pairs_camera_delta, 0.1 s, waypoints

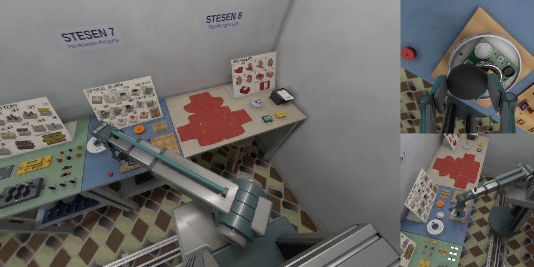R -449 120 832, 0 59 81, 50 -70 51, 57. Base. Camera 830, 0 -59 -81

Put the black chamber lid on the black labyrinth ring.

position x=+30 y=-6 z=+29 rotation rx=+0.2 ry=+0.0 rz=-0.1 grip=-11 | base forward=+0 left=-1 turn_left=+0.0
